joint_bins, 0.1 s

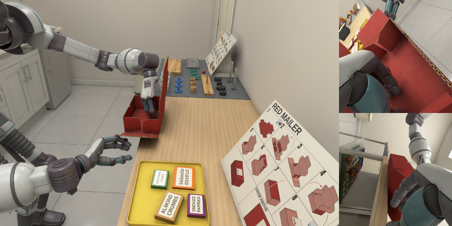R joints 22 44 -5 110 122 -41 -147, 660 -245 870, 90 36 -25, -29 92 26, 30, tips 22 33 153, 30 83 155, 6 83 155. L joints 79 37 -53 100 76 -72 -49, 733 70 887, 26 4 -97, 5 100 6, 29, tips 21 -33 153, 30 -80 154, 5 -83 154. Torso joints 442. Base. Camera 848 -1011 1460, -3 88 -47, 100 4 3

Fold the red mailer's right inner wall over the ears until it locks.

132 136 124 134 123 134 143 64 128 128 128 128 128 128 128 128 128 128 128 128 128 128 128 128 78 128 128 128 128 127 128 128 128 128 128 128 128 128
